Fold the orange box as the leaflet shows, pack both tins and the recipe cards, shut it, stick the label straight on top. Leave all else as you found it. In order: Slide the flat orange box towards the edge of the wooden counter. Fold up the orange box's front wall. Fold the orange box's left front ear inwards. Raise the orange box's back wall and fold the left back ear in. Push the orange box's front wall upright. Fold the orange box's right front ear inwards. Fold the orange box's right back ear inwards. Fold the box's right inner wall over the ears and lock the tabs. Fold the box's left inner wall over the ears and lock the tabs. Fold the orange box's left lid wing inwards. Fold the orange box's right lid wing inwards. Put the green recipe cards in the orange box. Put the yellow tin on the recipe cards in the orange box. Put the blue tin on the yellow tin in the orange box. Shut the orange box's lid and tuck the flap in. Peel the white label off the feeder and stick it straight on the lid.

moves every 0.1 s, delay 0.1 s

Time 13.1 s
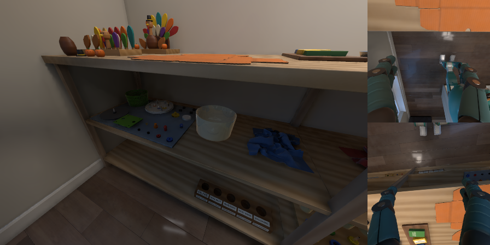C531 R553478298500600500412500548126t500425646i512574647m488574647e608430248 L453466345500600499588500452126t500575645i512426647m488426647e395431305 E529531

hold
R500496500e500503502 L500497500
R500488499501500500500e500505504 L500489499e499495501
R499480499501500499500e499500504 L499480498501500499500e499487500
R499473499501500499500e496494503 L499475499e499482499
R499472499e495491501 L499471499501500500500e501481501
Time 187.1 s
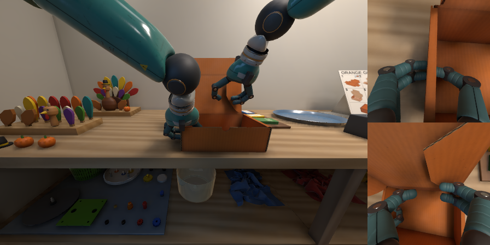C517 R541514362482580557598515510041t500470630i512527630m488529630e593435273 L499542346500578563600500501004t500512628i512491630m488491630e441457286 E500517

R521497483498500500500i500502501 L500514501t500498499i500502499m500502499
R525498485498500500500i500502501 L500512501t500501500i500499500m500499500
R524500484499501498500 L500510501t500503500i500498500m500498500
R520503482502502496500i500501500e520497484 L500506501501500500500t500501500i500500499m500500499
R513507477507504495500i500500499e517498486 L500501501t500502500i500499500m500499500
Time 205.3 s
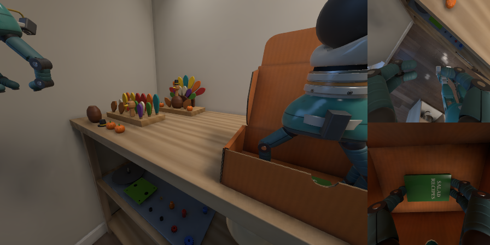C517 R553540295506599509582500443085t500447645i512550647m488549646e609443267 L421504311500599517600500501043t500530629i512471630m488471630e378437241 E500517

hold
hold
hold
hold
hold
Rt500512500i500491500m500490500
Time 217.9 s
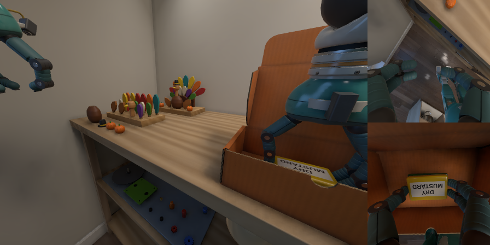C517 R554536295506599509582500443075t500451646i512544647m488544647e611443265 L422504311500599517600500501043t500530629i512471630m488471630e378437241 E500517

Rt500498500i500502500m500502500
Rt500497500i500503500m500503500
Rt500496500i500504500m500504500
Rt500494500i500508500m500508500
Rt500497500
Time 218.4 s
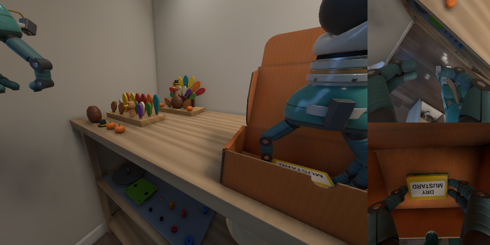C517 R553537295506599509582500443086t500446646i512549647m488549647e611443265 L421504311500599517600500501043t500530629i512471630m488471630e378437241 E500517

hold
hold
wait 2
R500494499
R499486497t500507500i500496500m500496500e500490495
R498475495499500500500t500508500i500495500m500490500e501485491
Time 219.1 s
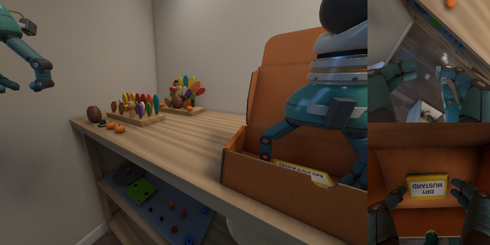C517 R553534295506599509582500443091t500445646i512553647m488554647e611441264 L421504311500599517600500501043t500530629i512471630m488471630e378437241 E500517

R500467492t500506500i500495500m500495500e505484486
R506465485496500499500t500502500i500495500m500495500
R514469478493500498500i500495500m500496500
R523472473491500498500i500495500
R531477468488500498500t500502500m500498500
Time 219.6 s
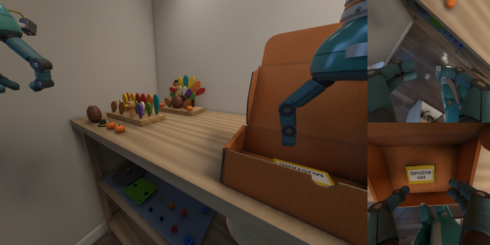C517 R557517287508600502582495443077t500452646i512546647m488545647e618434253 L421504311500599517600500501043t500530629i512471630m488471630e378437241 E500517

R536483468488500499500t500504500
R540488470489501501500t500502500i500498500m500497500
R544493473492501503500t500502500i500499500m500499500
R547498478495501505500
R549503485500500506500m500501500
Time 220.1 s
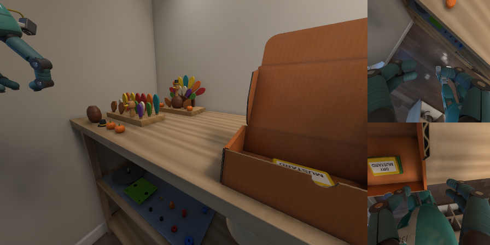C517 R579510270505599484582487444071t500455646i512543647m488543647e634441228 L421504311500599517600500501043t500530629i512471630m488471630e378437241 E500517

R550506493504500505500
R551507503507500503500
R549507512509500500500
R547507519509500498500e503511480
R544506525509499497500e501507492
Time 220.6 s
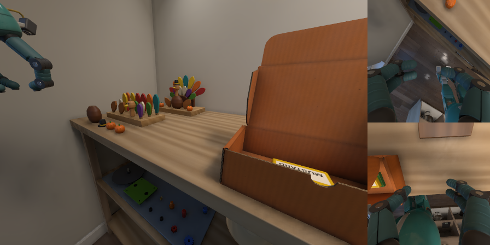C517 R607513271498600494582498443071t500455646i512543647m488543647e640451206 L421504311500599517600500501043t500530629i512471630m488471630e378437241 E500517

R541504532508499496500e500500505
R538503536505499497500
R535499541504499498500
R533499542502499498500
R532498543502499498500
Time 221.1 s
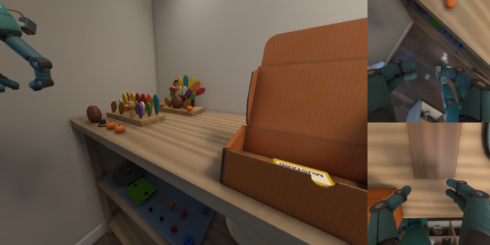C517 R629515290503600504583500444071t500455646i512543647m488543647e638448216 L421504311500599517600500501043t500530629i512471630m488471630e378437241 E500517

R531498543502499499500
R531498543502498499500
R532498543502498499500
R531499541502499499500e484498543
R528499538502499498500
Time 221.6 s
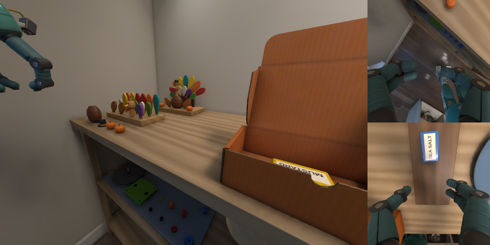C517 R647514313504600507585500447071t500455646i512543647m488543647e632445239 L422504311500599517600500501043t500530629i512471630m488471630e378437241 E500517

R521498529
R513500518501500499500
R507500509
hold
hold
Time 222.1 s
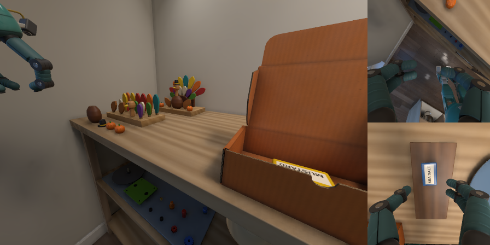C517 R655514324505600508585500448071t500455646i512543647m488543647e627448249 L422504311500599517600500501043t500530629i512471630m488471630e378437241 E500517

R500500500
hold
Rm500499500
R500506500t500501500m500499500
R501513501m500499500
R501522501m500501500
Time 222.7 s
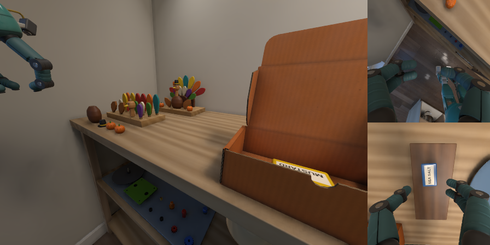C517 R655515325506599509585500448070t500455646i512543647m488543647e627449250 L421504311500599517600500501043t500530629i512471630m488471630e379437241 E500517

R501528502m500501500
R501530502
R502528502501501500500
R502525502
R501523502
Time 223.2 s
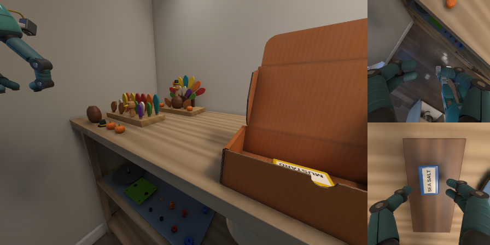C517 R656530326506599509585500447070t500456646i512543647m488543647e627456252 L422504311500599517600500501043t500530629i512471630m488471630e378437241 E500517

R501517502
R501510501
R500504500
hold
R500500500
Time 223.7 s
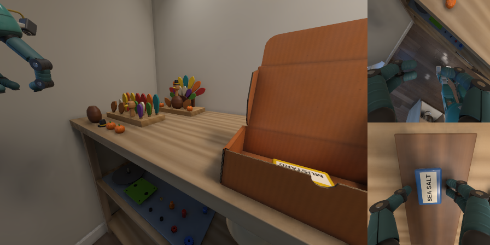C517 R656537326506599509585500447070t500456646i512543647m488543647e627458254 L421504311500599517600500501043t500530629i512471630m488471630e378437241 E500517

hold
Rt500504500i500496500m500496500
R500502500t500505500i500495500m500495500
R500503500t500505500i500495500m500495500
Rt500505500i500495500m500495500
Rt500505500i500495500m500495500
Rt500505500i500495500m500495500
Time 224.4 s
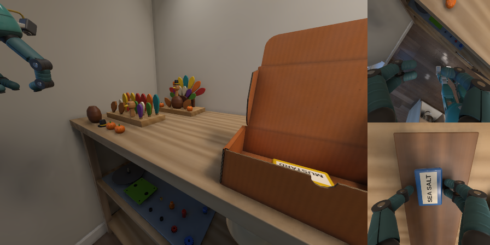C517 R656538326506599509585500447058t500462646i512537647m488537647e627459254 L421504311500599517600500501043t500530629i512471630m488471630e378437241 E500517

Rt500505500i500495500m500495500
Rt500505500i500495500m500495500
Rt500505500i500495500m500495500
Rt500502500i500499500m500499500
Rt500506498i500496499m500496499
Rt500511497i500493498m500493498
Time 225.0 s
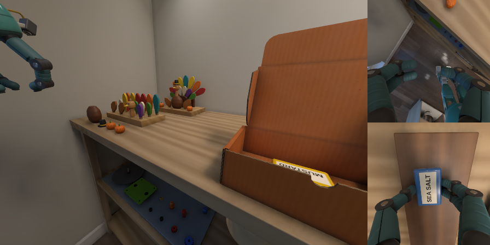C517 R656537326506599509585500447049t500467646i512533647m488533647e627459254 L422504311500599517600500501043t500530629i512471630m488471630e379437241 E500517

Rt500512497i500491498m500491498
Rm500491498
hold
R500499500
R500495500
R500489499
R498481496
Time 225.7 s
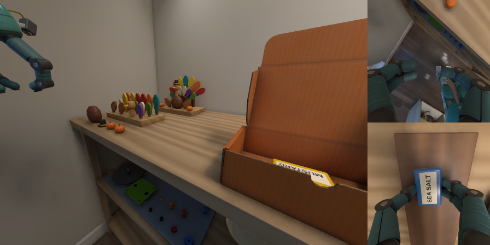C517 R656536326506599509585500447047t500468645i512532646m488532646e627458253 L422504311500599517600500501043t500530629i512471630m488471630e378437241 E500517

R494473492
R488469483e508475477
R482470474499500500500
R476477467
R472484463499501501500
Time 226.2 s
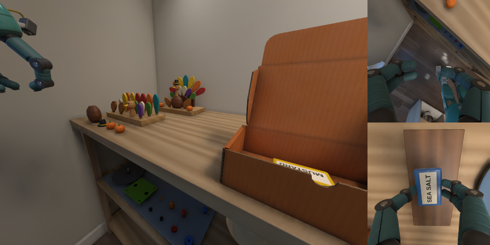C517 R650521317506599509585500447047t500468645i512532646m488532646e632446238 L421504311500599517600500501043t500530629i512471630m488471630e378437241 E500517

R470491460498501502500
R468495460497501502500
R468496460
R468496459498501501500
R468495459497502502500
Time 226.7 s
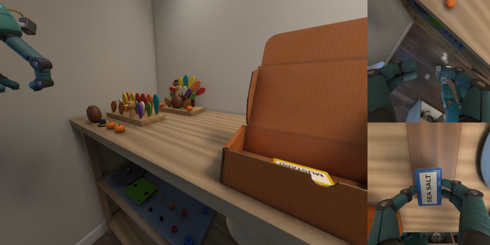C517 R633517295504600506584500445047t500468645i512532646m488532646e638448216 L421504311500599517600500501043t500530629i512471630m488471630e378437241 E500517

R467495460497501502500
R465495462496501502500
R462495466494501503500
R459494471492500503500
R457493476491500503500
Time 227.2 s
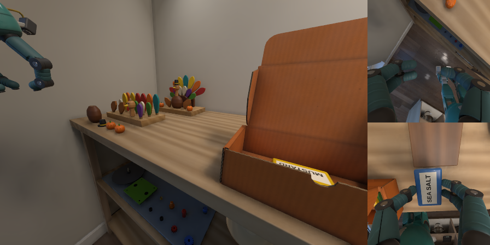C517 R613514274501600499582499443047t500468645i512532646m488532646e640451206 L421504311500599517600500501043t500530629i512471630m488471630e378437241 E500517

R454493482490500502500
R451493488490500501500
R450493497492500498500
R450494506494500495500e482474555
R452497514498500495500e475473557
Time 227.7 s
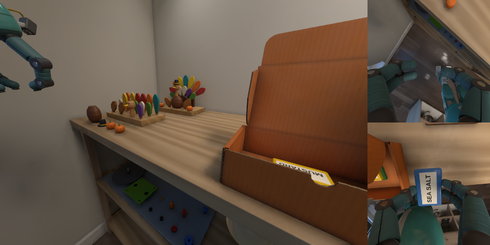C517 R587510268502599484582489444047t500468645i512532646m488532646e635442226 L422504311500599517600500501043t500530629i512471630m488471630e378437241 E500517

R454500520503500495500e471475553
R457505524506499496500e470482548
R461508527509499499500e472488539
R467511526510499501500e477493530
R472511525510500502500
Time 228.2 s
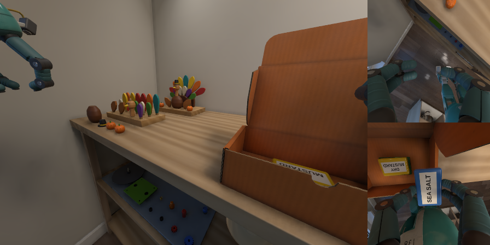C517 R563512280510599493582488444047t500468645i512532646m488532646e619433250 L421504311500599517600500501043t500530629i512471630m488471630e378437241 E500517

R476511523509500502500
R480510520509500502500
R485508514507500502500
R490505509504500502500
R495502505
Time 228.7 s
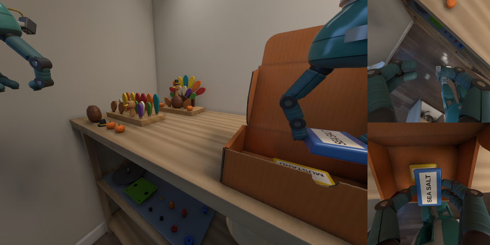C517 R552518291507600507582499443047t500468645i512532646m488532646e612433259 L422504311500599517600500501043t500530629i512471630m488471630e378437241 E500517

hold
hold
R503506503
R505512507
R506517509500501500500
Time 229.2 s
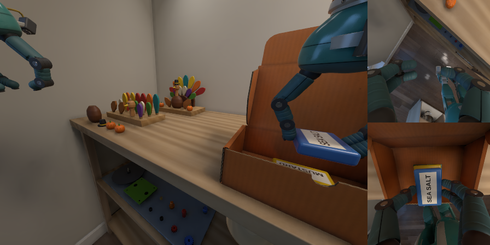C517 R552520293506599508582500443047t500468645i512532646m488532646e612435260 L421504311500599517600500501043t500530629i512471630m488471630e378437241 E500517

R506520510
R505519507
R502516504
R501512501
R501510501t500509498i500493499m500493499e497501503
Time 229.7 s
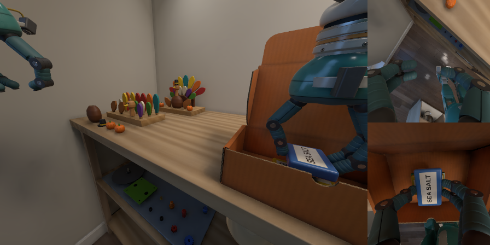C517 R554529296506599508582500442047t500468645i512532646m488532646e612439263 L422504311500599517600500501043t500530629i512471630m488471630e378437241 E500517

R500506500t500503500i500498500m500498500
R500502501t500499500i500501500m500501500
Rt500498500i500502500m500502500
Rt500497500i500503500m500503500
Rt500496500i500504500m500504500
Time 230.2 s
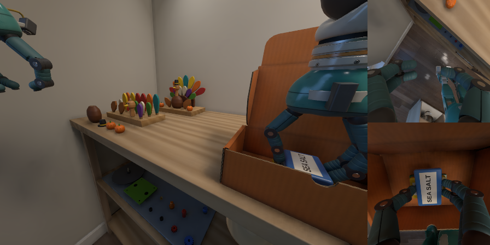C517 R554532296506599508582500442052t500465645i512534647m488534647e611439264 L421504311500599517600500501043t500530629i512471630m488471630e378437241 E500517

Rt500493500i500506500m500506500
hold
hold
Rt500499500
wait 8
R499494497
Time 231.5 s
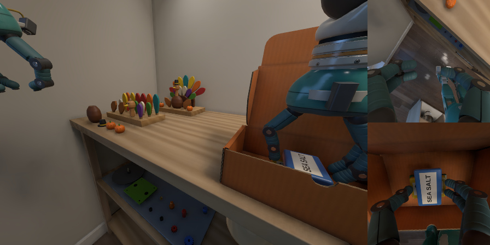C517 R554532296506599508582500442064t500459645i512540647m488540647e611439264 L422504311500599517600500501043t500530629i512471630m488471630e378437241 E500517

R498487493t500504500i500496500m500496500
R498478488t500503500i500498500m500498500
R500471483498500499500t500503500i500497500m500497500
R509469477494500498500t500505500i500495500m500495500
R519472472491499498500t500505500
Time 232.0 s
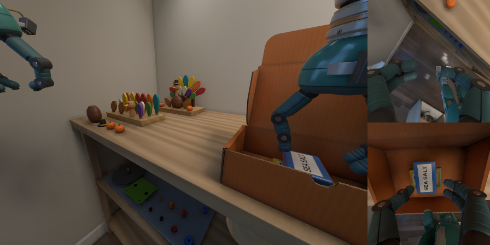C517 R554521290507600506582498442058t500462645i512537647m488538647e614434257 L422504311500599517600500501043t500530629i512471630m488471630e378437241 E500517

R529477469488499498500t500505500i500495500m500495500
R536481469487500499500t500505500i500495500m500495500
R538486471489499501500t500505500i500495500m500495500
R538490475493497503500t500505500i500495500m500495500
R536494482498495506500t500502500i500499500m500499500
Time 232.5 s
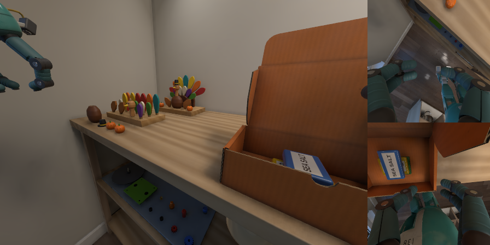C517 R572510273507599487583487445043t500470646i512530647m488530647e629438236 L421504311500599517600500501043t500530629i512471630m488471630e378437241 E500517

R534498489503492509500t500505499i500496499m500496499
R532499494506489510500t500505500i500495500m500495500
R530498499507488510500
R528497505508488509500i500496500m500496500
R526496510509488508500t500503499
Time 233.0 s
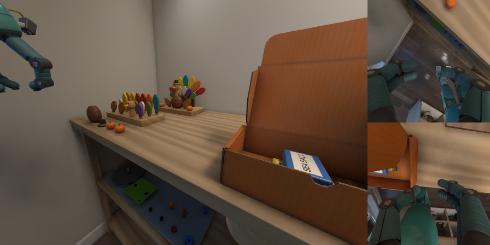C517 R590508270491599495592506461032t500476645i512525647m488525647e639449210 L421504311500599517600500501043t500530629i512471630m488471630e378437241 E500517

R525495513510487507500t500501500e503514477
R524495515510487507500i500499500m500499500
R524495515510487507500
R524495515510487507500
R523495515510487506500
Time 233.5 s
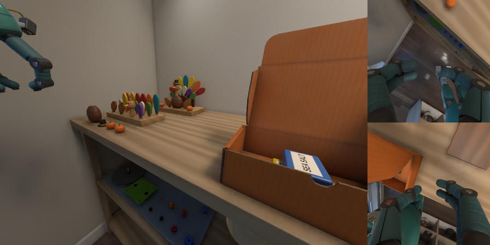C517 R603506277476597509596525487029t500477645i512523646m488523646e640454201 L421504311500599517600500501043t500530629i512471630m488471630e378437241 E500517

R521496514509488506500
R516497510506491504500
R510498506504494503500
R505499503
hold
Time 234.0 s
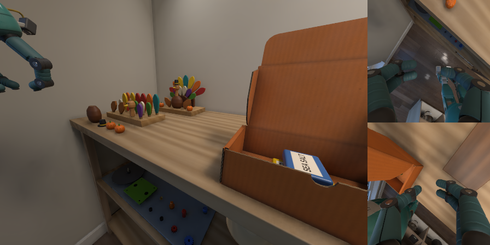C517 R612504283465593516594534507029t500477645i512523646m488523646e640455200 L421504311500599517600500501043t500530629i512471630m488471630e378437241 E500517

hold
hold
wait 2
B499501495
B498503486
B496506476
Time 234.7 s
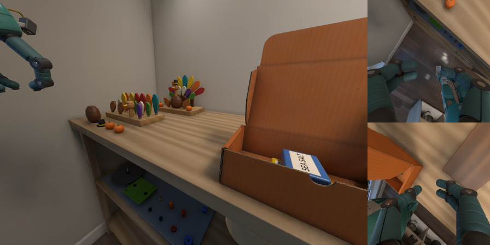C517 R612504283466593516594534507029t500477645i512523646m488523646e640455200 L422504311500599517600500501043t500530629i512471630m488471630e378437241 E500517

B495509467
B494511458
B492512450
B491514443
B491516436
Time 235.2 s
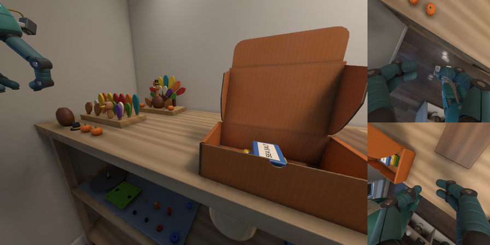C517 R612504283466593516594534507029t500477645i512523646m488523646e640455200 L422504311500599517600500501043t500530629i512471630m488471630e378437241 E500517

B490517431
B489518427
B489519424
B489520422
B489520421
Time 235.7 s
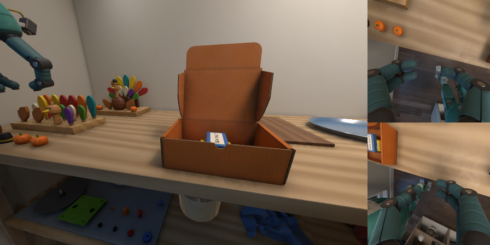C517 R612504283465592516594534507029t500477645i512523646m488523646e640455200 L422504311500599517600500501043t500530629i512471630m488471630e378437241 E500517

B489520422
B489519424
B490518427
B490517431
B491516436
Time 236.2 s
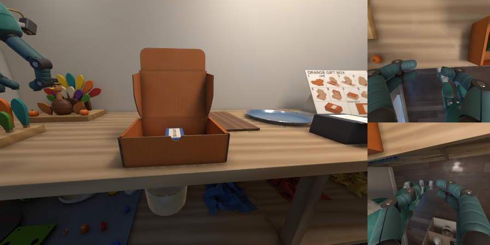C517 R612504283466592516594534507029t500477645i512523646m488523646e640455200 L422504311500599517600500501043t500530629i512471630m488471630e378437241 E500517

B492514443
B492513450
B493510458
B495508466
B497506476
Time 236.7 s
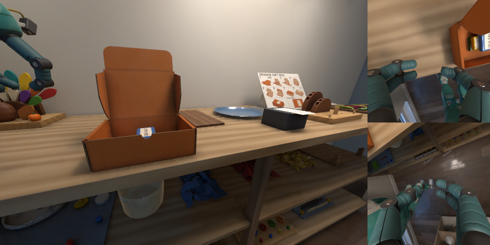C517 R612504283466593516594534507029t500477645i512523646m488523646e640455200 L421504311500599517600500501043t500530629i512471630m488471630e379437241 E500517

B498504486
hold
hold
hold
hold
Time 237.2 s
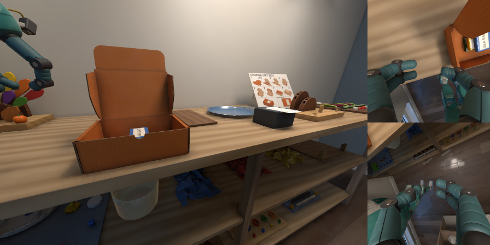C517 R612504283466593516594534507029t500477645i512523646m488523646e640455200 L422504311500599517600500501043t500530629i512471630m488471630e378437241 E500517

hold
R499500500
R494501503500499501500 L500497502502503499500
R486502507500498503500 L501493505504507498500
R475504512499497505500 L500488508507513497500
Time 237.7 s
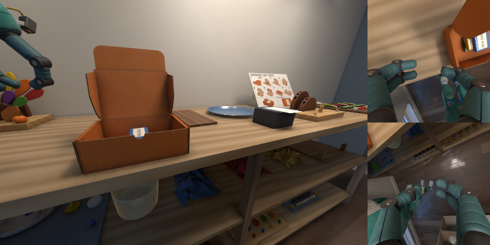C517 R609504285464592515593536508029t500477645i512523646m488523646e640454202 L422502312502598520600499496043t500530629i512471630m488471630e378438240 E500517

R466505517499495506500 L500483511510517496500
R461505520499494507500 L500481513512519495500
R458506521499495508500 L501480514512521494500
R458507521499495508500 L501480514512522494500
R458506521499494508500 L501480514513521494500
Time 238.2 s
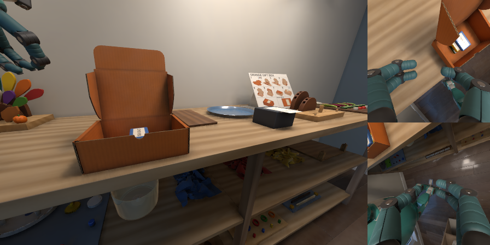C517 R587507295451587509586548516029t500477645i512523646m488523646e638447219 L423492320522591536591494459043t500530629i512471630m488471630e374440234 E500517

R458506521500494508500 L501481514513521494500
R459506521500495508500e486490537 L501480515512521495500
R458506521499495508500e484490539 L503480517512520496500
R459506521499494507500 L507481520511519499500e506497512
R459507521499494507500 L512481526509517504500
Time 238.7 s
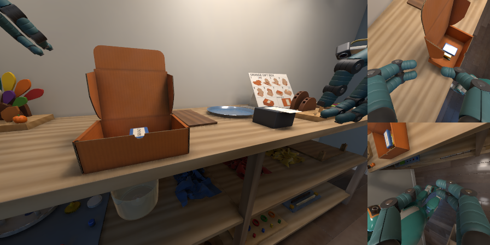C517 R564511307438579500576560524029t500477645i512522646m488523646e629442242 L425481329544579542568501427043t500530629i512471630m488471630e374441235 E500517

R458505522500495508500 L518478532508514508500
R459507521500495508500 L521481535507512510500
R459507521499495508500 L522480537508511512500
R458506521499494508500 L523480537507511513500
R458506521500494508500 L524482536507510512500
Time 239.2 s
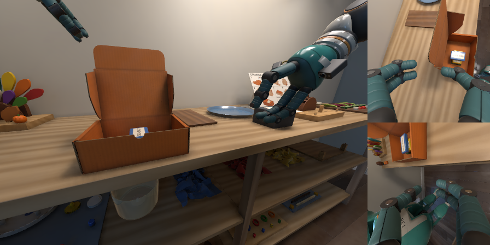C517 R540514318428569492564571531029t500477645i512522646m488523646e617447262 L435469349539582543546523414043t500530629i512471630m488471630e388436255 E500517

R458506521500495508500e472518532 L527487534506508510500
R458507521499495508500e469519531 L530493531505506508500
R460508519499495507500e469521528 L533500527503503504500
R462510516499496506500e471522523 L534507522501501501500
R467510509500497505500e476518516 L527506515
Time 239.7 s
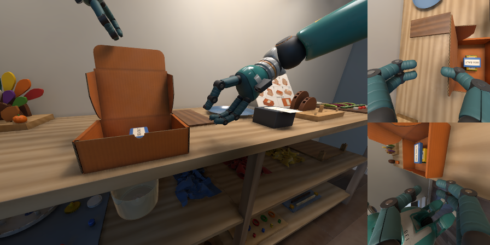C517 R517518329420558483550579535029t500477645i512522646m488523646e600459278 L452467365534583545533534412043t500530629i512471630m488471630e408435270 E500517

R474513502e483514510 L517504509
R482512498500500501500e490509506 L509502504
R490510497500500501500e496505503
R496505498
hold
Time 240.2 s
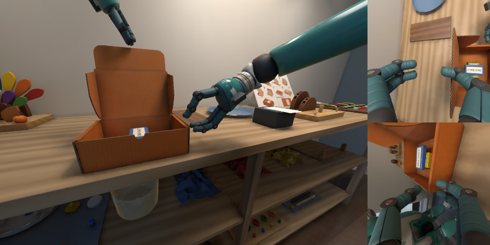C517 R508524328419556482547580536029t500477645i512522646m488523646e594463282 L457468368533583545534534412043t500530629i512471630m488471630e412436273 E500517

L500500500
R500500500
hold
hold
L499499499
hold
